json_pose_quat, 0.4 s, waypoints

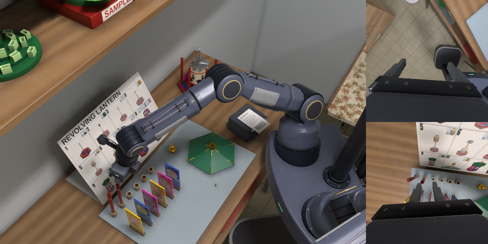R 687 -90 193, 23 -14 -96, -51 -86 0, 28. L 373 429 373, 0 0 -100, 0 -100 0, 110. Base. Camera 603 616 1257, -11 -64 -76, -99 15 1
{"right": {"position": [0.687, -0.090, 0.193], "rotation": [0.037, 0.956, -0.259, 0.129], "gripper": 0.028}, "left": {"position": [0.373, 0.429, 0.373], "rotation": [0.000, 1.000, 0.000, -0.001], "gripper": 0.110}, "base": [0.000, 0.000, 0.000]}

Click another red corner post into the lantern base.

{"right": {"position": [0.702, -0.081, 0.185], "rotation": [0.035, 0.962, -0.234, 0.134]}, "left": {"position": [0.373, 0.429, 0.374]}}
